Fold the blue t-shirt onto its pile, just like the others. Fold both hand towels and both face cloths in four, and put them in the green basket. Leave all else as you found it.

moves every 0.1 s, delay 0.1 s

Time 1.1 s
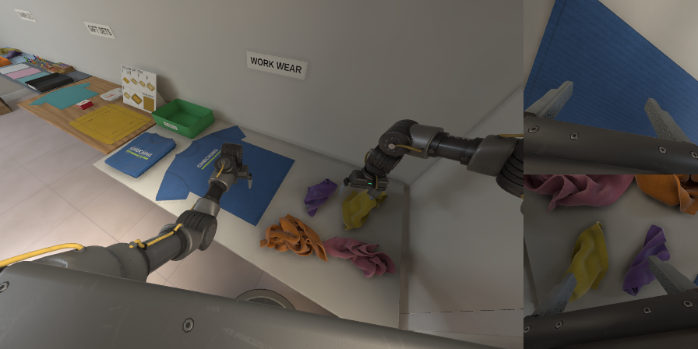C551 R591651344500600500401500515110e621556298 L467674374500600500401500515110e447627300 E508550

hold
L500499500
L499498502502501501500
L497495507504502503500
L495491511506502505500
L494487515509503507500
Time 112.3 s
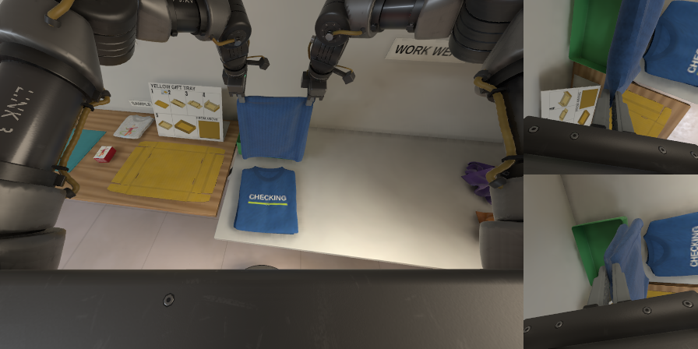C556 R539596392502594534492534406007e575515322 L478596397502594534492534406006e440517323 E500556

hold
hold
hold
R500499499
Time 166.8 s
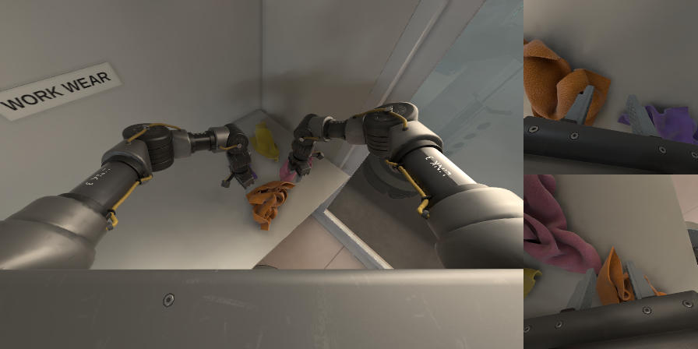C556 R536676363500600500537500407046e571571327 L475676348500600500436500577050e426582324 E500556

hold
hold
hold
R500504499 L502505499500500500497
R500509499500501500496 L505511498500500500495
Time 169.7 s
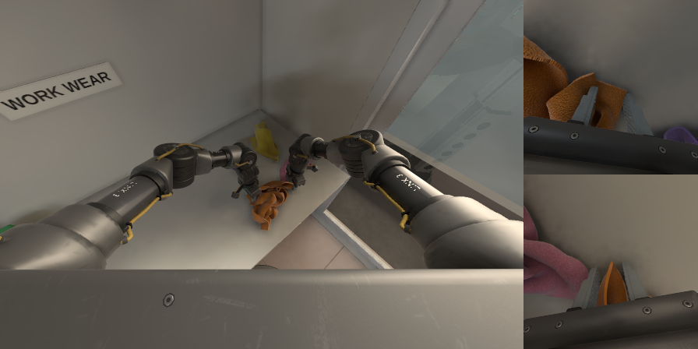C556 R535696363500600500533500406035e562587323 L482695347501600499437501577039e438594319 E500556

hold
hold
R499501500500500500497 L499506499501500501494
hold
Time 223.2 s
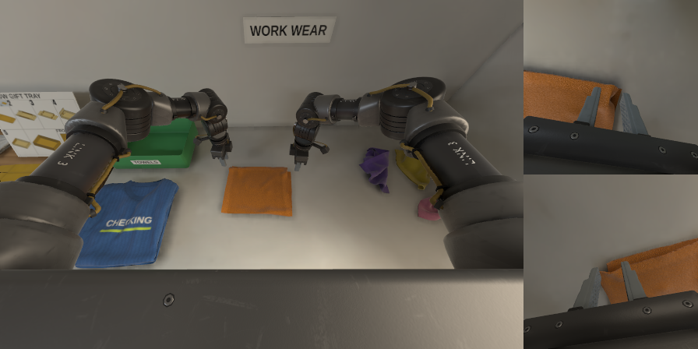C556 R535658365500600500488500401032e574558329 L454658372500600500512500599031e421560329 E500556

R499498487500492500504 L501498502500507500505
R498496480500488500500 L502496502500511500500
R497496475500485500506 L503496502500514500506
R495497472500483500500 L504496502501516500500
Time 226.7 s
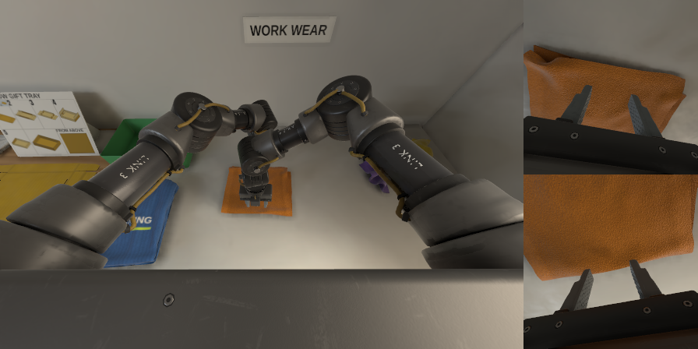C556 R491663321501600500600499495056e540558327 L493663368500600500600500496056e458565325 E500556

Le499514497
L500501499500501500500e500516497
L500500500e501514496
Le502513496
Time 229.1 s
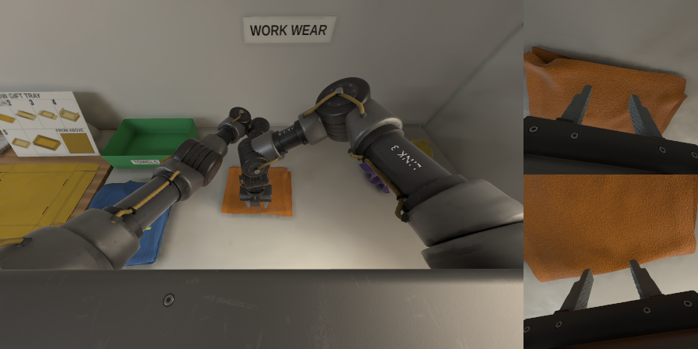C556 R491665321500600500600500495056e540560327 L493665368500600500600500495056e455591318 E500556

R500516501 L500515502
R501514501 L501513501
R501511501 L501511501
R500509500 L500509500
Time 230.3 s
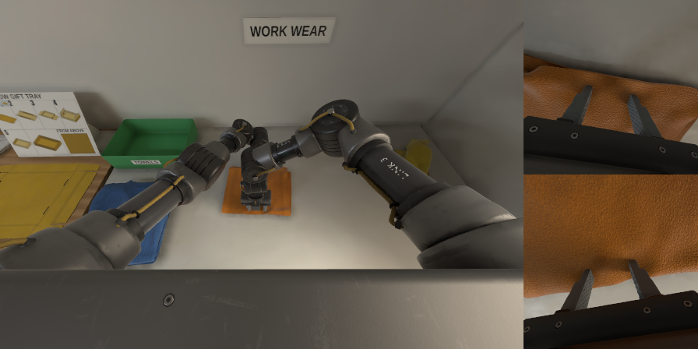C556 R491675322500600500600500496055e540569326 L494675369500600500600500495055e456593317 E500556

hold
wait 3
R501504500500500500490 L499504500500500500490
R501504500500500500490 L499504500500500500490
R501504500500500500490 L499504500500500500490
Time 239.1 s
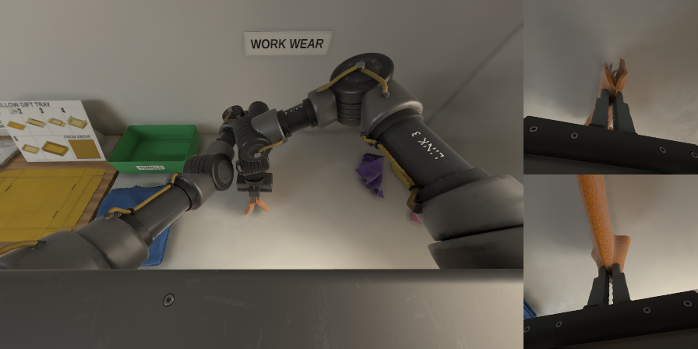C556 R490647321500600500600500496007e543548328 L493648369500600500600500495008e462594313 E500556

hold
hold
hold
hold
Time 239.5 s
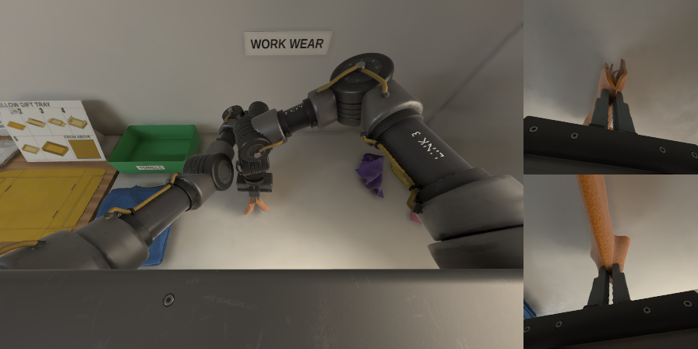C556 R490647321500600500600500496007e543548328 L493648369500600500600500495008e462594313 E500556

hold
hold
hold
hold
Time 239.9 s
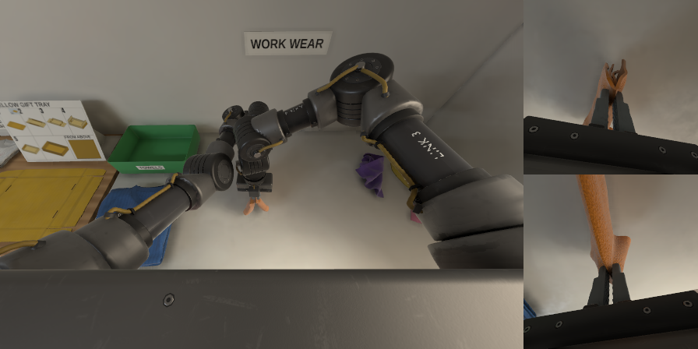C556 R490647321500600500600500496007e543548328 L493648369500600500600500495008e462594313 E500556

hold
hold
hold
hold
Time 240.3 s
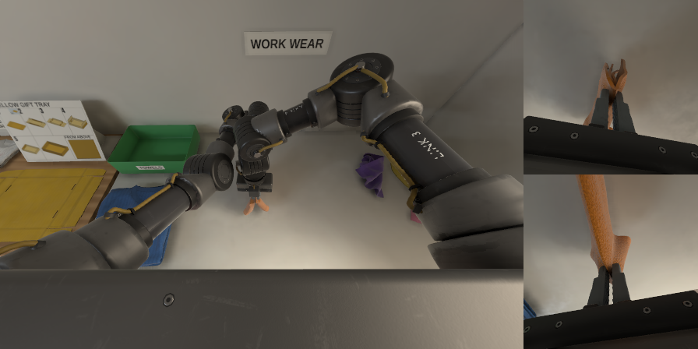C556 R490647321500600500600500496007e543548328 L493648369500600500600500495008e462594313 E500556

hold
hold
hold
hold
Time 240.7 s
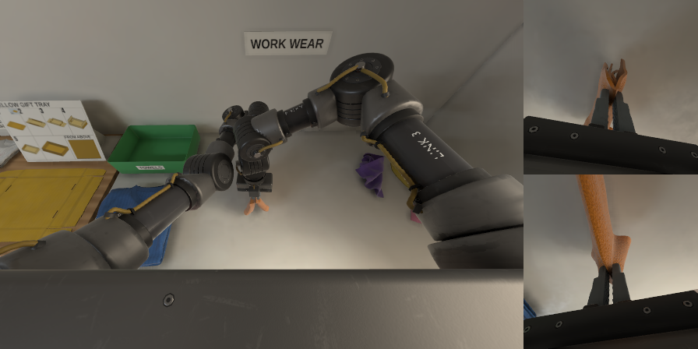C556 R490647321500600500600500496007e543548328 L493648369500600500600500495008e462594313 E500556

hold
hold
R500504500500501500500 L500503501
R500508500 L500506501
R499512500 L499509501
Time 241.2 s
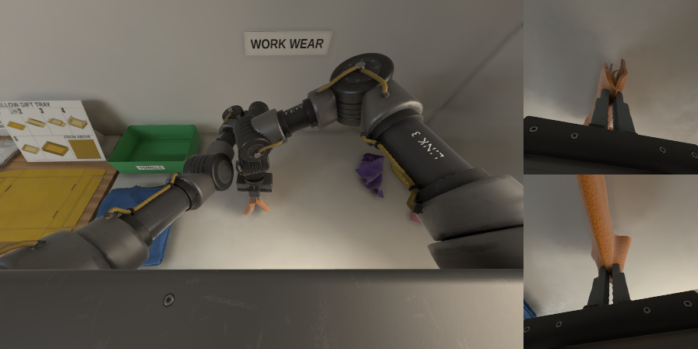C556 R491648322500600500600500495007e543550328 L493649369500600500600500495008e461595313 E500556

R498513500500501501500 L498511501500500500500
R497514500500500501500 L496512501500498500500
R497512500500498500500 L493511500500497500500
R496510499500496500500 L489509500500496500500
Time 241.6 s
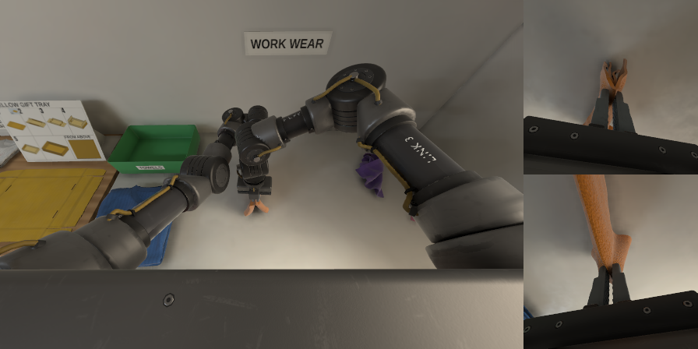C556 R490654322500600500600500495007e542554328 L492653369500600500600500496008e458597313 E500556

R494508499501496500500 L486508500500496500500
R492508499501496500500 L485508500500496500500
R491507499500496500500 L486507499500496500500e495512494
R491506498500496500500 L485506499500496500500e497515491
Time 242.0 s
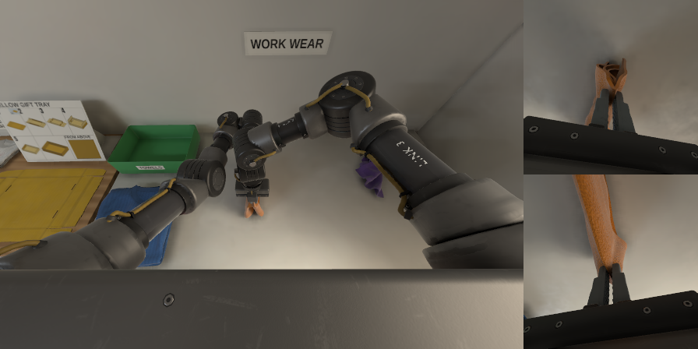C556 R487657322500600501600500501007e538556327 L486657369500600500600500501008e455601311 E500556

R491506498500497500500 L485506498500496500500e498516489
R491506498500497500500 L485506498500496500500e498515489
R490506498500496500500 L485506498500496500500e498515489
R491507498500496500500 L486507498501496501500e497514490
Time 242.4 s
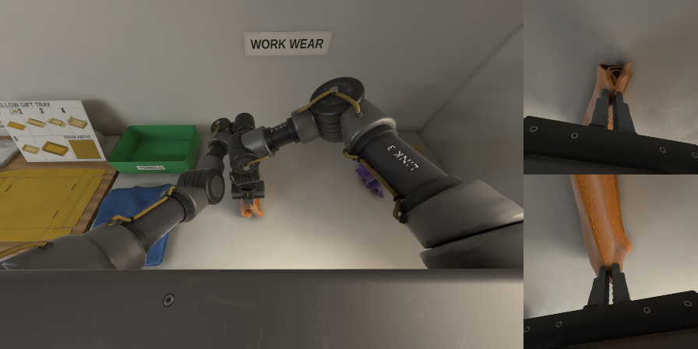C556 R483660321500600500600500506007e534558326 L480660368500600499600500506008e454608307 E500556

R492508498500497500500e494510497 L487508498501497501500e496513490
R492508497500497500500e495514497 L487508498500497500500e495513491
R492509498500497500500e494514496 L487509498500497500500
R492510498 L488510497500497500500
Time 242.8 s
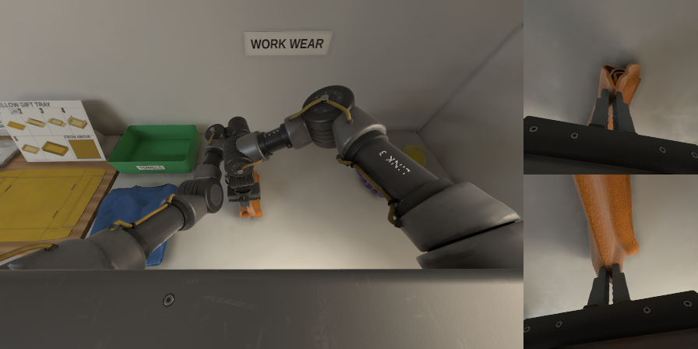C556 R479663320500600500599500510007e531563324 L474663367500600500599500510008e452612303 E500556

R492510498500498500500 L488510498500497500500
R492510497500497500500 L488510497500496500500
R493510497500497500500e495512496 L489511497
R493511497500497500500e496516495 L489511497500497500500
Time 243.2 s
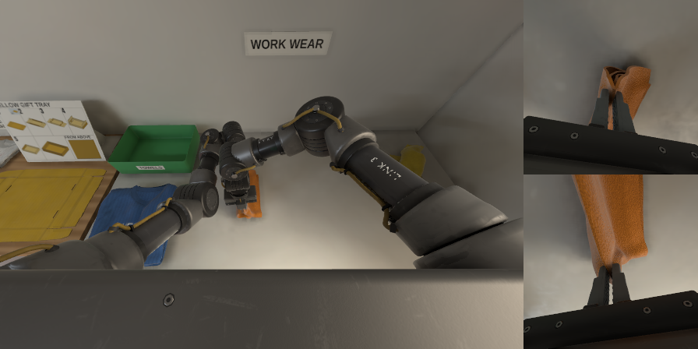C556 R476668320500600500599500514007e528568322 L469668366500600500599500514008e449616302 E500556

R492511497500497500500e495516494 L489510498500497500500
R492511498500497500500e494513494 L489510497500497500500
R492511497500497500500e494513494 L488511497500497500500
R493511498e495513494 L488511497501497500500
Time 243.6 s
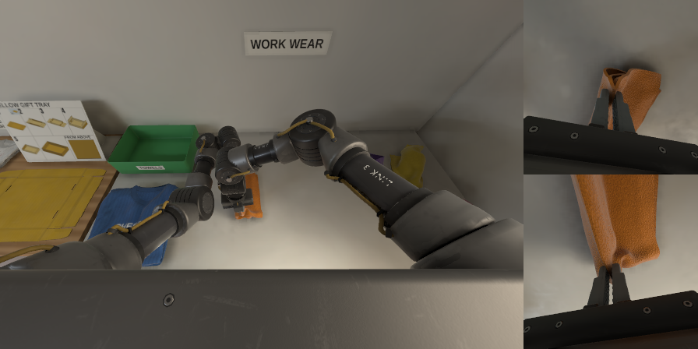C556 R473672319500600500598500517007e525574320 L465672365500600499598500517008e445618300 E500556

R493510498500498500500e494514493 L489511497501497500500
R493511497500497500500e494513493 L490511497500497500500
R493511497e494512493 L489511496500497500500
R493512497501498500500e494514492 L489511496500497500500
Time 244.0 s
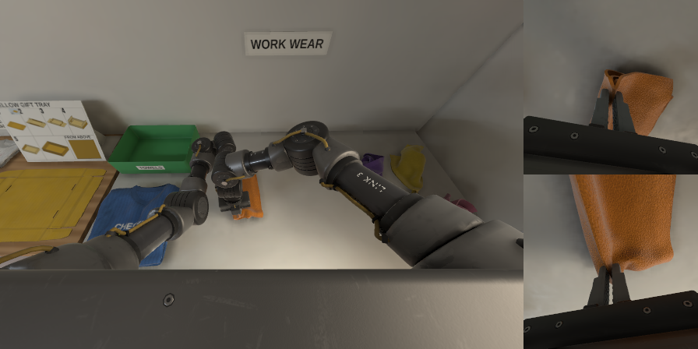C556 R470677318500600500598500521007e523579317 L460677364500600500598500521008e440620298 E500556

R493511497501498500500 L489511497500497500500
R494509497500498500500 L492509497
R496507498 L494507498500498500500
R498504499500499500500
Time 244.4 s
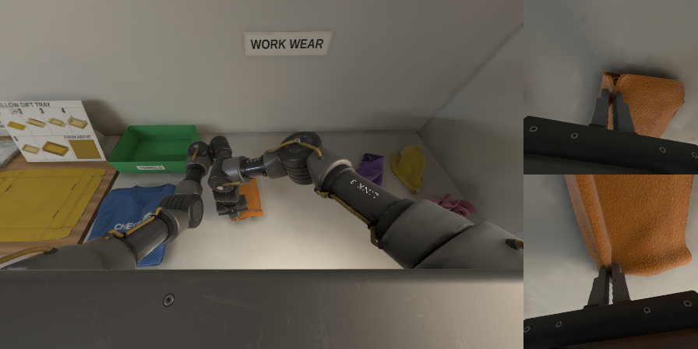C556 R467681317500600500597500523007e520583314 L456681363500600500597500523008e437622297 E500556

hold
hold
L500501500
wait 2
R500500500500500500505 L500500500500500500510
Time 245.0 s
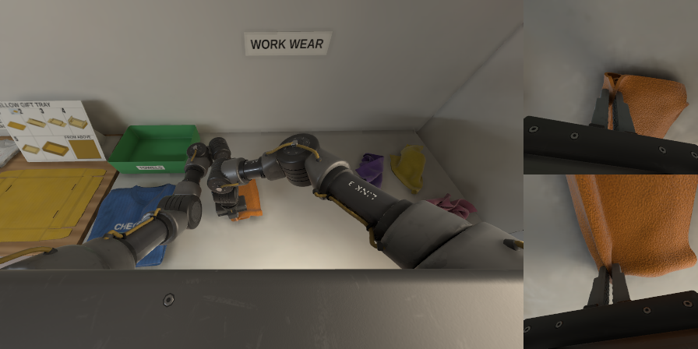C556 R467682317500600500597500523007e520583314 L456682362500600500597500524008e436622297 E500556

L500500500500500500504
hold
hold
L500499500500500501497
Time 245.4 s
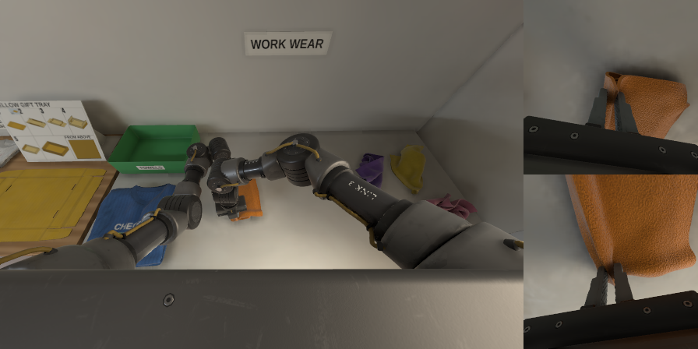C556 R467682316500600500597500523012e520583314 L456682362500600500597500524013e437622297 E500556

hold
hold
hold
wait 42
R501500500500500500511 L500500500500500500511
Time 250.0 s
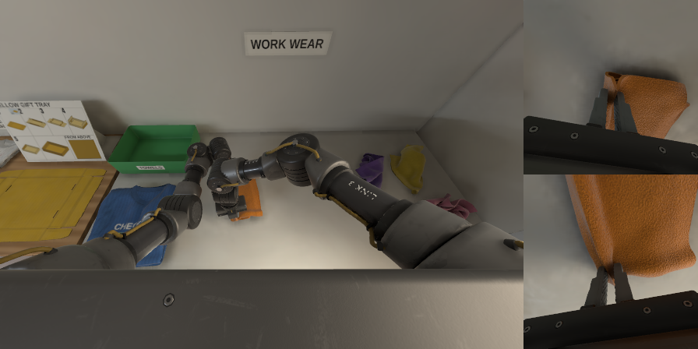C556 R467682317500600500597500523012e520583314 L456682362500600500597501524012e437622297 E500556

hold
R500499500500500500523 L500499500500499500520
R500498500 L500497500
R500496500500500500508 L500496500500500500503
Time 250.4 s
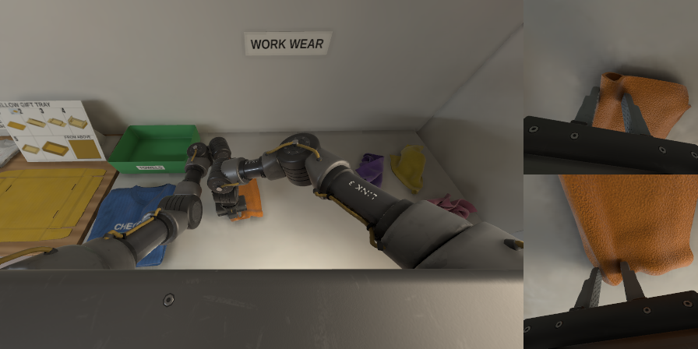C556 R467681316500600500597500523035e520583314 L456681362500600500597501525035e437622297 E500556

R500494500 L500494500
R500491500 L500490501
R501486500 L500486500e514502496
R501483500500500500505 L499482500500500500505e518503494
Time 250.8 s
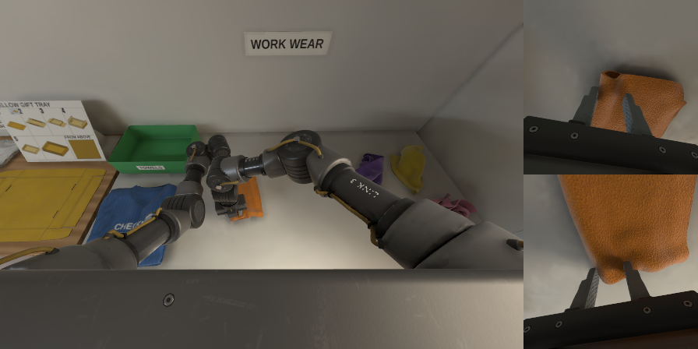C556 R467677316500600500597500523038e521580316 L456677363500600500597500524038e441622296 E500556

R501481500 L498481499
R501482499 L498482500
R502483500500502500500 L498485500501499500500
R504486500499504500500 L497488500502497500500e509504492
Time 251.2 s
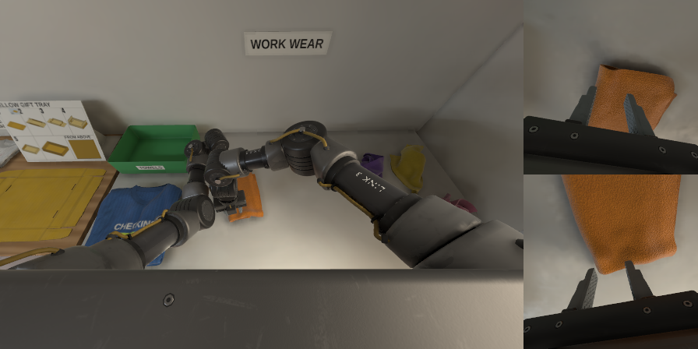C556 R468670317500600501598500522043e523576318 L455670363500600500597500525043e447622295 E500556

R507488501499506500500 L496490499503495500500e506507489
R512489502500508500503 L494491498504495500503e505507489
R517489503500509500500 L492491498505494499500e504507490
R522489504500509500500e522491510 L490492498505494499504e502507489
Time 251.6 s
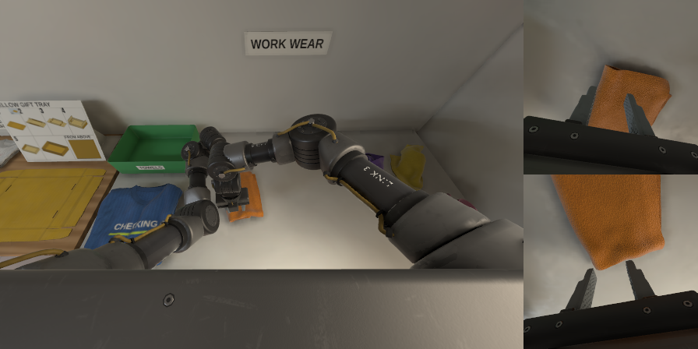C556 R472665317500600500599500512046e528573321 L452666362501600506595497532046e450625291 E500556

R526490505500509500500e524486512 L488492498504494500500e500508489
R530490505500509500500e527482512 L487492497504494500500e498508489
R535491505500509500500e532485512 L485493497504494500500e496509488
R537492506500508500503e535487510 L484494497505495500500e495508489
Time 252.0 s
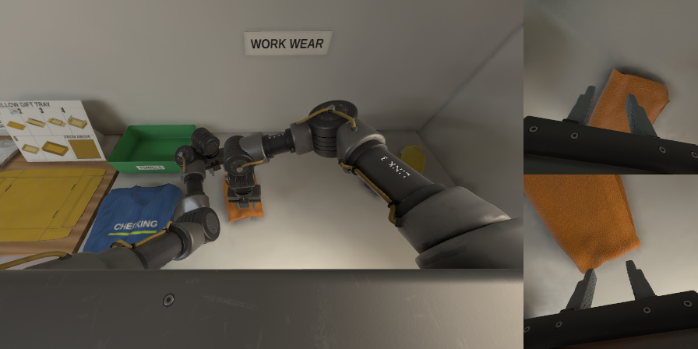C556 R485661319500600501600500498046e540567326 L447662361501599512591495540047e449628286 E500556

R541493507499508500500e536483509 L483496496505495500503e495508489
R544493508499509500500e539483508 L483496496504494499500e496506491
R545493508500509500500 L481497496504494499500e496506492
R541495507500508500500 L482498496504495500500
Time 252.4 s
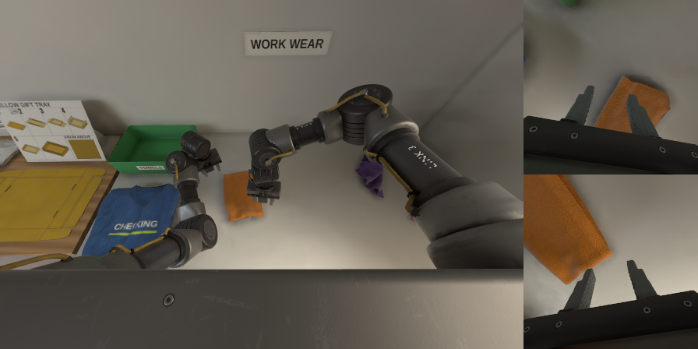C556 R503658323499600501599501486049e557561329 L439661359500598519588491547050e448631282 E500556

R524497504 L490499497502497500500
R508499501 L496500499
hold
hold
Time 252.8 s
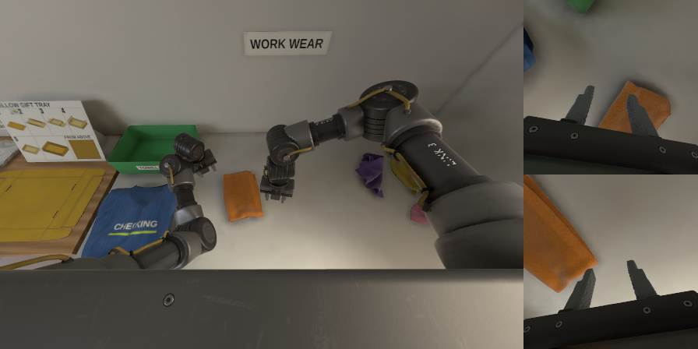C556 R509657324499600500598501482049e563561329 L436660359500598520586490549050e447632281 E500556

hold
hold
L502499500
hold
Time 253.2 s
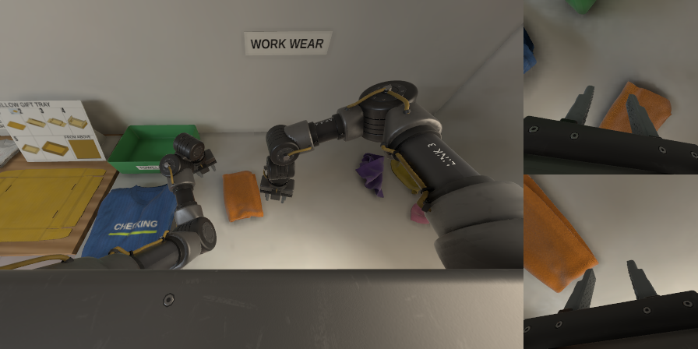C556 R509657324499600500598501482049e563561330 L436660359500598520586490549050e447632281 E500556

hold
hold
hold
Le493504495
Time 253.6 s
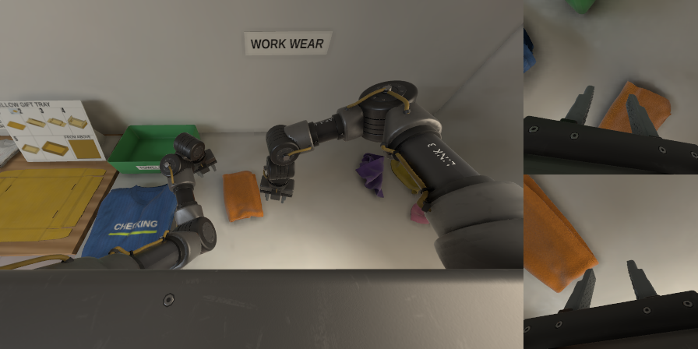C556 R509657324500600500598501482049e563561329 L437660359500598520586490549050e447632281 E500556

Le489506492
Le488506492
hold
hold
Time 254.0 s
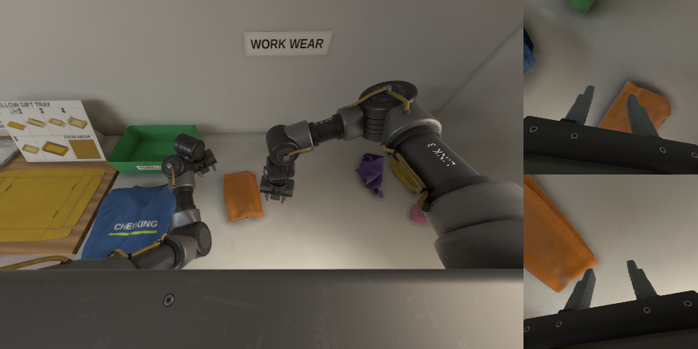C556 R509657324500600500598501482049e563561330 L437660359500598520586490549050e443634278 E500556

hold
B500500497
B500500487
B500500470
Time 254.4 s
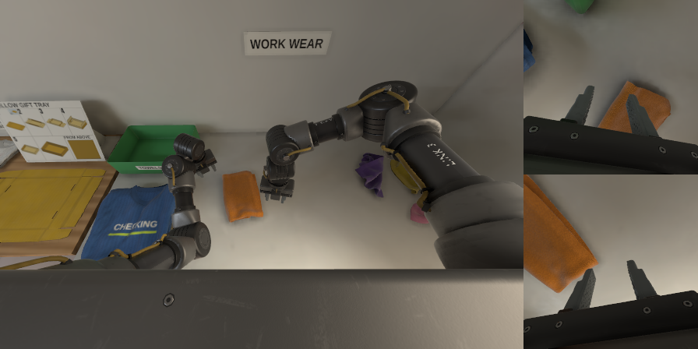C556 R509657324500600500598500482049e563561329 L437660359500598520586490549050e443634278 E500556

L502500500 B500500453
R503500500500501500500 B500500440
L503499501 B500500434
B500500431
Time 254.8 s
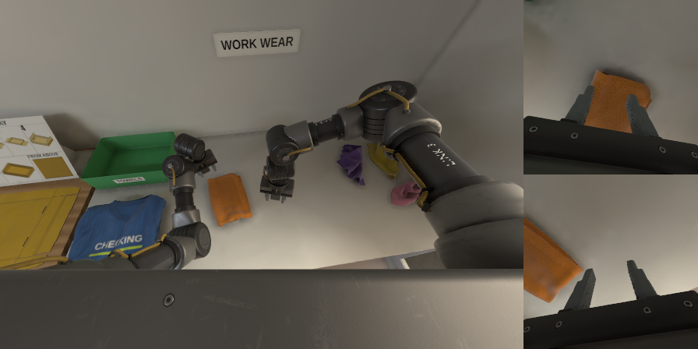C556 R509657324500600500598500481049e563561329 L437661359500598520586490549050e443634278 E500556

B500500437
B500500446
L499500499 B500500460
B500500477
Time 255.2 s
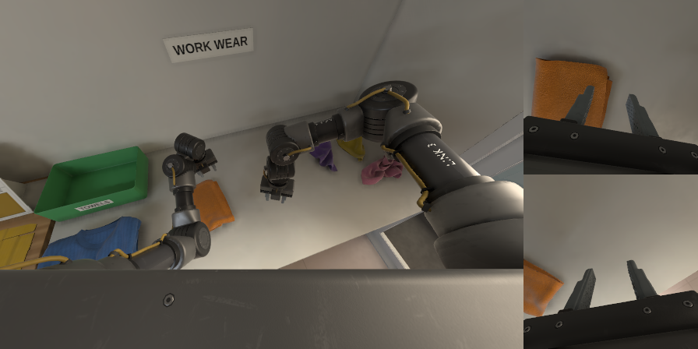C556 R509657324500600500598500481049e563561329 L437660359500598520586490549050e443634279 E500556

hold
R498500500 L497500499
hold
R499500500500499500500
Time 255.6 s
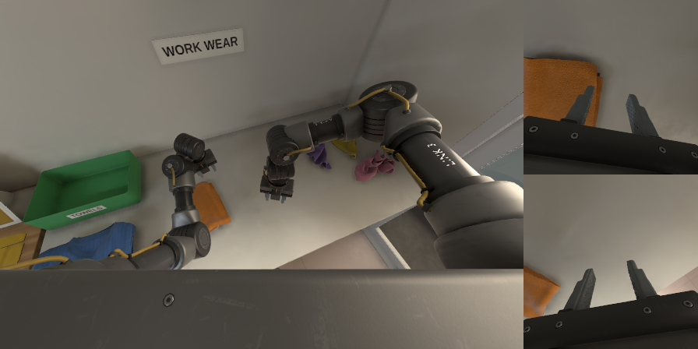C556 R509657324500600500598500481049e563561329 L437660359500598520586490549050e443634278 E500556

hold
hold
hold
hold
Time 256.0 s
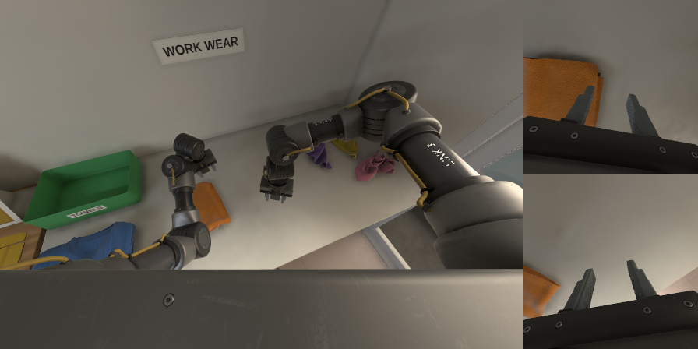C556 R509657324500600500598500482049e563561329 L436660359500598520586490549050e443634278 E500556

hold
L500499501
L501497503501499500500
L502495506503498501500
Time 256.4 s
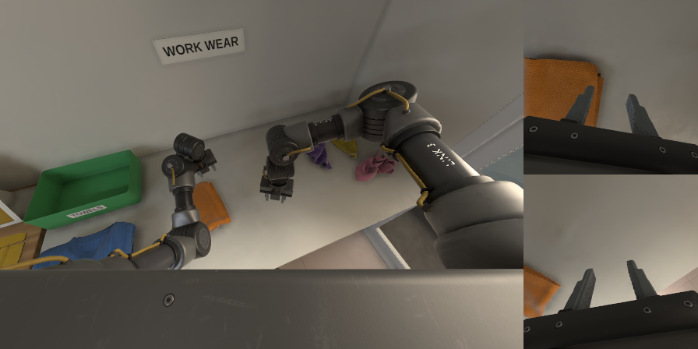C556 R509657324500600500598500482049e563561329 L437660359500598521586490550050e443634279 E500556

L503492509504498501500
L504490512505497501500
L507487516507496501500
L509485518508495501500
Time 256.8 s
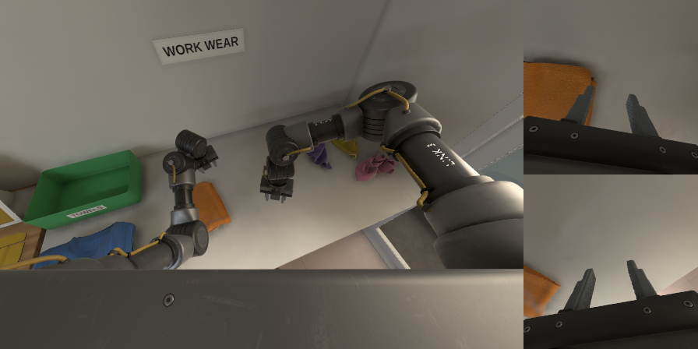C556 R509657324500600500598500482049e563561329 L439656364497596528584487552050e440633280 E500556

L511482519509494501500
L513480521511494500500e490495510
L516480521512494499500e489494511
L519480521512494498500e487494511
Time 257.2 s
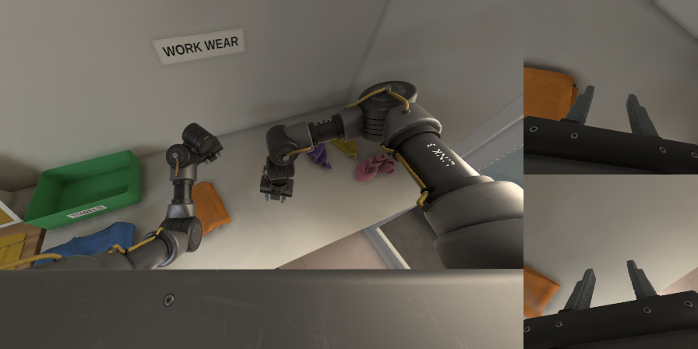C556 R509657324500600500598500482049e563561329 L444648373493591542579480557050e435631285 E500556

L522479520513495497500e484493512
L524481518513495496500e483492512
L526483515512495495500e481491512
L528487511511495493500e480491512
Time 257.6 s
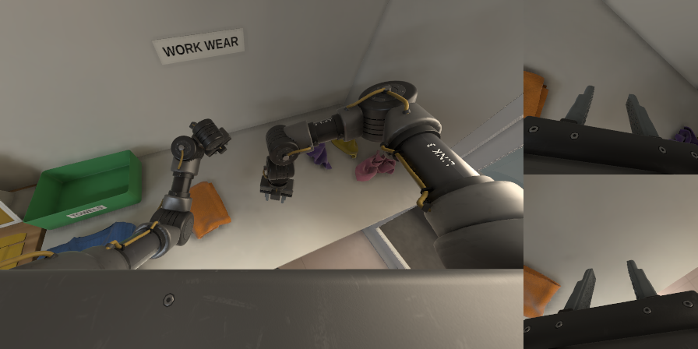C556 R509657324500600500598500482049e563561329 L454640380494582557573465558050e428628290 E500556

L530491507511496492500e480489511
L529497502509497491500e478489511
L529503498507498489500e478488511
L527508493505498488500e478487511
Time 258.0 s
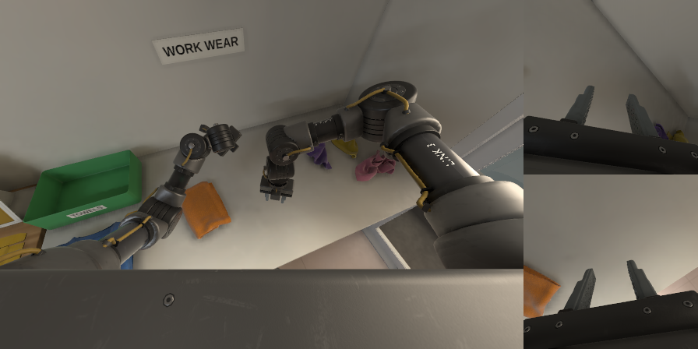C556 R509657324500600500598500482049e563561329 L466639382500574567565449556050e418623295 E500556

L525514488502498488500e478486511
L525517483500498487500e479485511
L524518479497499486500e481483511
L525518473495499485500e483482512
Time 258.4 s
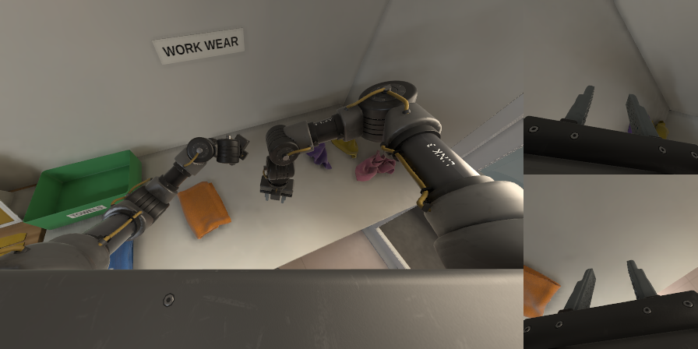C556 R509657324500600500598500482049e563561329 L477645375511572568553437558050e409616300 E500556

L526516467493500485500e486481514
L526516461490500485500e489480515
L523515457487500486500e492478516
L519515453485499487500e493476517
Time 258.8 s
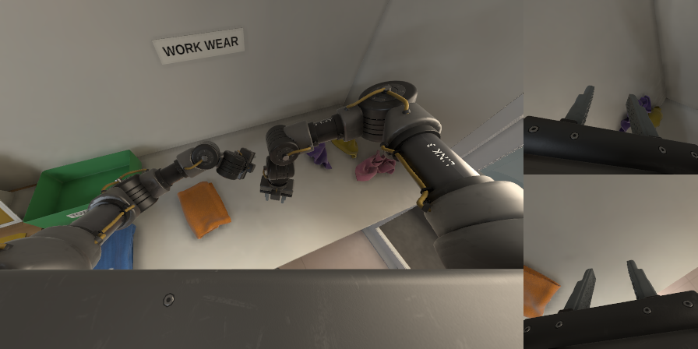C556 R509657324500600500598500482049e563561329 L487652360526576559539436566050e404608306 E500556

L512515451484498490500e495476516
L504514451483496492500e496475516
L497513452482493494500e498475515
L490512455482491497500e499475515
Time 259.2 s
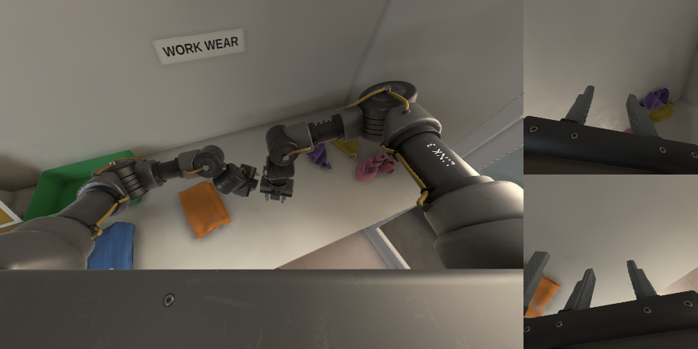C556 R509657324500600500598500482049e563561329 L489658340533584542526449582050e402598312 E500556

L485510459483489499500e501474515
L481508464485487500500e501475514
L477507468486485501500e500476512
L475505472488484502500e502476511
